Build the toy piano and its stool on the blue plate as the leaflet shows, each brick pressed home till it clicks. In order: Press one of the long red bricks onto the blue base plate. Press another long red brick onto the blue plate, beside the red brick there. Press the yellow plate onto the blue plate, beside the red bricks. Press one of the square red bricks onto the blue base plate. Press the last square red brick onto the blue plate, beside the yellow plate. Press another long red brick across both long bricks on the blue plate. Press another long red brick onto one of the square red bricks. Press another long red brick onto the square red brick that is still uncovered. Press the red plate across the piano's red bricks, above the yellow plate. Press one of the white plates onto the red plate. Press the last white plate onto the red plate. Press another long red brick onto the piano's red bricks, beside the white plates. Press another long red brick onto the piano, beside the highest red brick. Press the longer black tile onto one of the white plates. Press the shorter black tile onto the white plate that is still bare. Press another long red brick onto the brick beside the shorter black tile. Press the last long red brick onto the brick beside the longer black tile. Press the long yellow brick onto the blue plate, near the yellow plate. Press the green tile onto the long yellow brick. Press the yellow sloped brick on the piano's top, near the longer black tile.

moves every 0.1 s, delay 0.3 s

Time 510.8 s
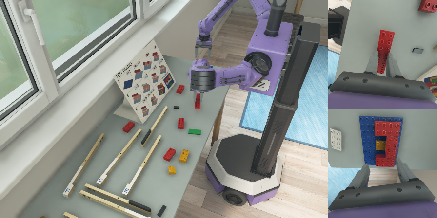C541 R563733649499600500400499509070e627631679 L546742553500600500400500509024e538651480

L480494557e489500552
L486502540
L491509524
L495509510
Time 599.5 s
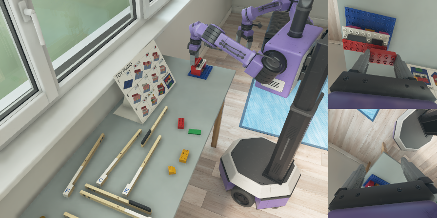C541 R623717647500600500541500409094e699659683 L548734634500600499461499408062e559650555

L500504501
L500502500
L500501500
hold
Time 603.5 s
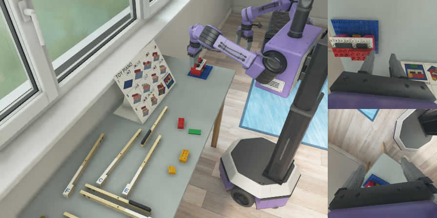C541 R623717646500600500541500409094e699660683 L545732618500600501443500418039e553645540

L484508416499524499500e501514416
L484508415499524499500e508521416
L484508415499524500500e516527416
L484508416499524500500e524534417
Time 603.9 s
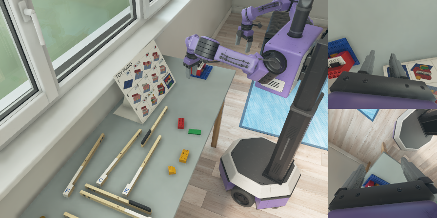C541 R623717646500600500541500409094e699659683 L538735587500600501421500439039e547647506

L484509416499524500500
L483509416499524500500
L483509416499524500500
L484509417499524500500
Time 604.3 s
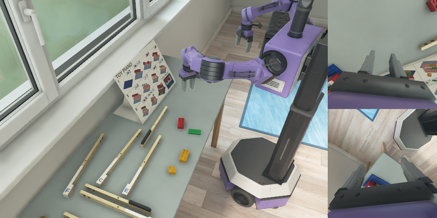C541 R623717646500600500541500409094e699659683 L533737562500600501408500460039e551654484

L486513422498522500500
L487516431498520500500
L491519450498516500500
L495520469498511500500
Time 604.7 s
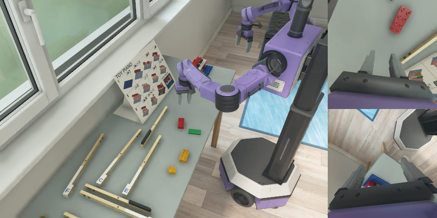C541 R623717646500600500541500409094e699659683 L526739531500600502400500490039e570678456

L497515485
L499508494499503500500
hold
hold
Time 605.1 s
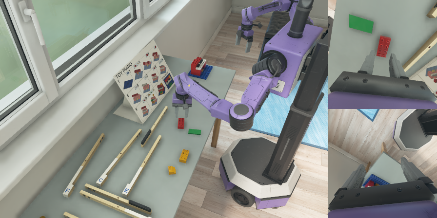C541 R623717646500600500541500409094e699659683 L523746515500600500400500508039e579686452

hold
L500509500
L501517500
L501523499
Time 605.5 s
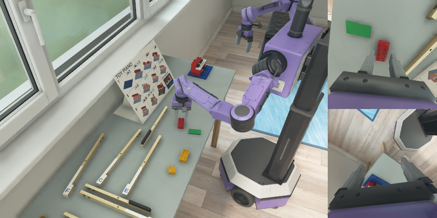C541 R623717646500600500541500409094e699659683 L523747514500600500400500510039e579686452

L501521499
L500516500
L500510500
hold
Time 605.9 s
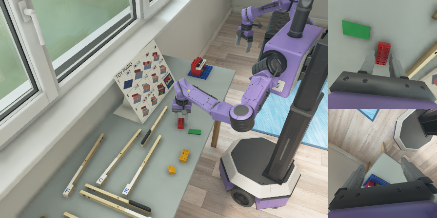C541 R623717646500600500541500409094e699659683 L523753514500600500400500510039e578686453

L500502500500500501461
hold
hold
hold
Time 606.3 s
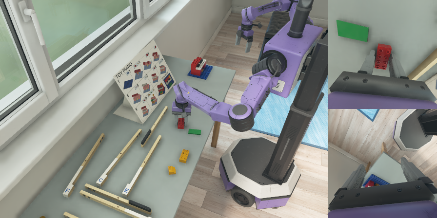C541 R623717646500600500541500409094e699659683 L523755514500600500400500510039e578686453

L500499500
L500492500
L501482501
L502469507
L504461517500501499500
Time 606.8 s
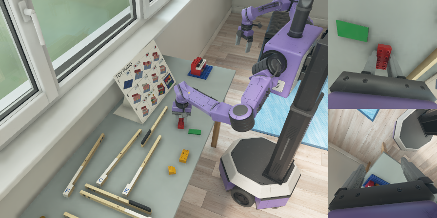C541 R623717646500600500541500409094e699659683 L523755514500600500400500510030e578686453

L507464534500502499500
L511472551500504499500
L514482565500505500500
L517487574500505500500
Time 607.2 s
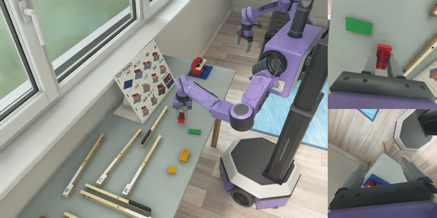C541 R623717646500600500541500409094e699659683 L524744519500600500401500510030e576683453

L518491578501505500500
L519492579501505500500
L519493580501505500500
L519492580501505500500e470463576
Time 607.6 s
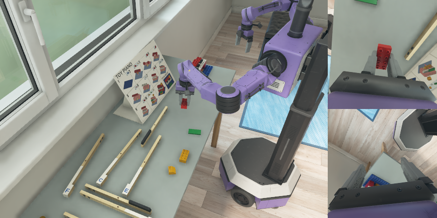C541 R623717646500600500541500409094e699659683 L530738542500600499401500516030e560665467

L518492581501505500500e477473577
L518492581502505500500e484481577
L518492581502505500500e490486577
L518492581502505500500e496491576
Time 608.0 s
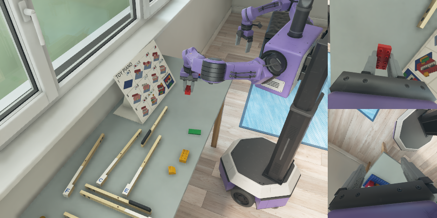C541 R623717646500600500541500409094e699659683 L536736568499600498402500522030e549650492

L519491582501505500500e501497576
L519491582501505500500
L518491581501505500500
L518492581502505500500
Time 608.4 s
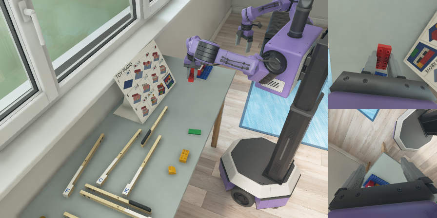C541 R623717646500600500541500409094e699659683 L542733595500600499404500527030e547646518

L518492581502505500500e523515570
L518492580502505500500e528521569
L516493577501505500500e534527568
L515495571501504500500
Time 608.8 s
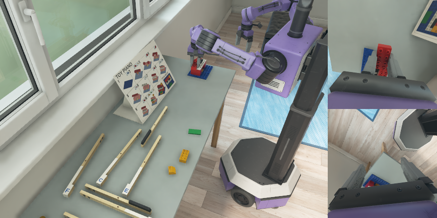C541 R623717647500600500541500409094e699659683 L548731619500600499405500532030e551647537

L512502556501503500500
L509508540501502501500
L504510523502502501500
L500510511
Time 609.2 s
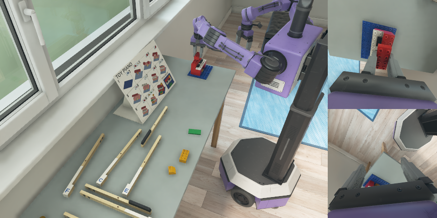C541 R623717647500600500541500409094e699659683 L555729646501600499407501537030e565658565

L498507504
L499504501
L500502500
hold
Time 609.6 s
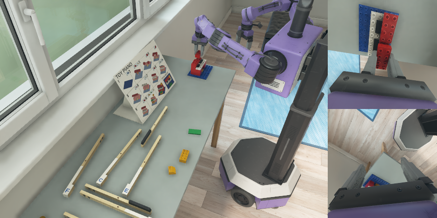C541 R623717647500600500541500409094e699659683 L556732652500600500408500539030e570662570

hold
hold
L499507499
L499513499
L499515499
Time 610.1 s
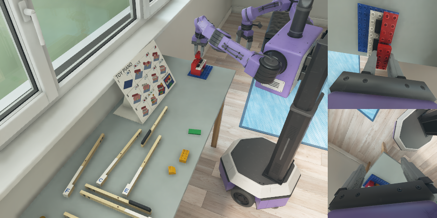C541 R623717646500600500541500409094e699659683 L556733652500600500408500539030e570663570

L499512499
L499507499
L500505499
L500504499
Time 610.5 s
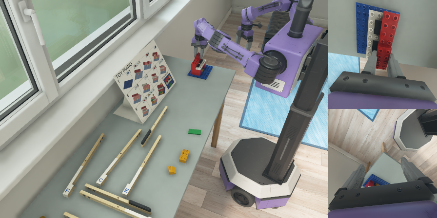C541 R623717647500600500541500409094e699659683 L556737652500600500408500539030e570665571

L500504499
L500506500
L500508500
L500511500499500500500
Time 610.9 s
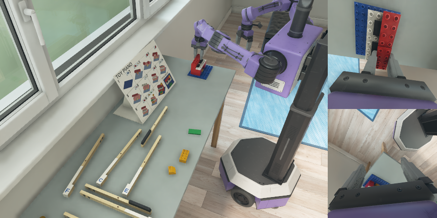C541 R623717646500600500541500409094e699659683 L556739651500600500408500539030e570665570

L500514500
L500517500
L500519500
hold
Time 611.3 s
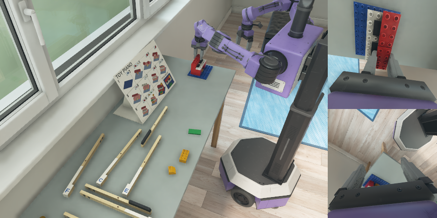C541 R624717646500600500541500409094e699659683 L556739651499600500408499539030e571666571

hold
hold
L500509500
L500502500
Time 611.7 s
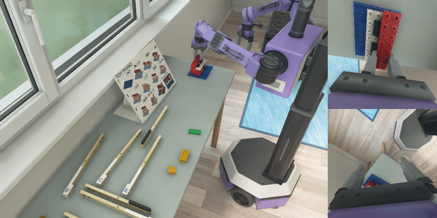C541 R624717646499600500541501409094e699659683 L556740651499600500408499539030e571667572

L500500500
L500500500499500499510
L500500499500500500508
L500500499500500500500
L500499499
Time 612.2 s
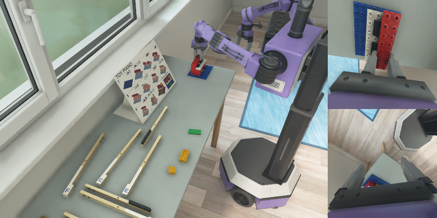C541 R623717646500600500541500409094e699660683 L556740652500600500408500539030e571666571

L500498500
L500494500
L500488500
L499483496500499500500e494491495
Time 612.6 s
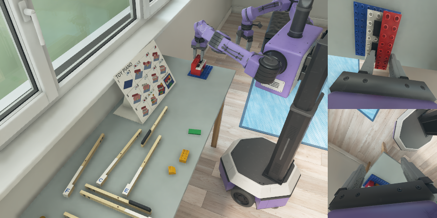C541 R623717647500600500541500409094e699659683 L556740651500600500408500539038e571666571

L499480490500497500533e488486489
L496482474500493500500
L493486456500489500500
L490493437500485500500
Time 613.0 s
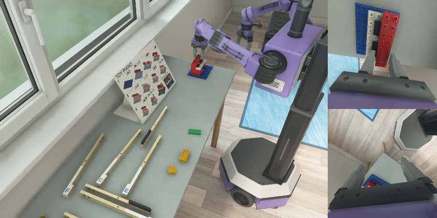C541 R623717647500600500541500409094e699659683 L556736651500600500408500539039e569663569

L490499424500482499500e463466434
L489503417499480499500e468471429
L489505415499480499500
L489505415499480499500
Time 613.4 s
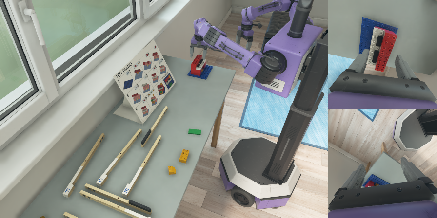C541 R623717647500600500541500409094e699659683 L553731636499600501404499526071e557651553

L489505416499480499500e488483427
L489505416499479499500e493488426
L489506415499479499500e498494424
L488506415499479499500e504498422
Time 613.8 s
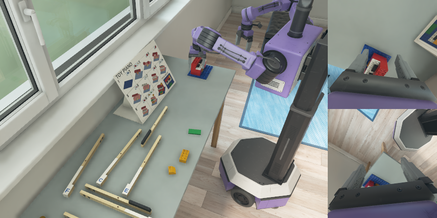C541 R623717646500600500541500409094e699659683 L549732612499600501400499506071e551644534

L489506415499480500500e509506420
L489505416499480500500
L489505416499480500500
L490505421499481499500
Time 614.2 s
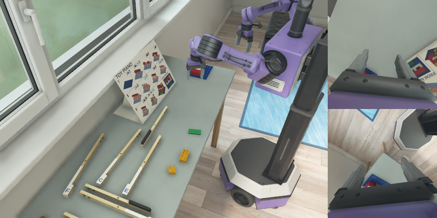C541 R623717646500600500541500409094e699659683 L544734580500600501402500479071e550641501

L490505426499482499500e534552419
L492505436499484499500e538583427
L495505451499488499500e538611447
L497505462499491500500
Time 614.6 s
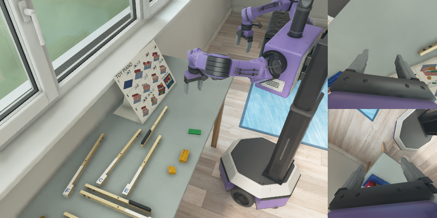C541 R623717646500600500541500409094e699659683 L539735553499600501409500458071e558651473

L497505466498492500500
L496504464498491500500
L493503453498488500500e540542489
L490504437498485500500e550540487
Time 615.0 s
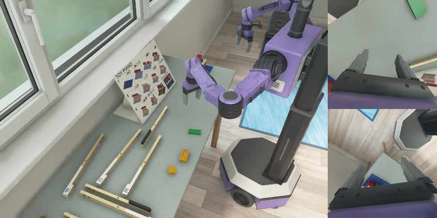C541 R623717646500600500541500409094e699659683 L537736536500600502416501446071e571687458

L489505423498482500500e557537488
L489506415498480500500e556529491
L489506413498479500500e549521494
L489506413498479499500e541508492
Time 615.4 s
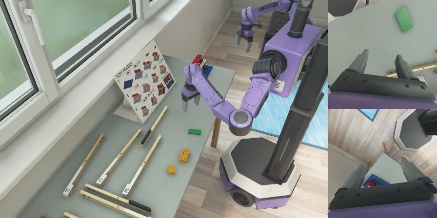C541 R623717647500600500541500409094e699659683 L535737524500600502423501436071e582698455

L488506414499479499500e532498491
L488505414499479500500e525491491
L489507418499481500500e518496495
L490511425498482500500e512502499
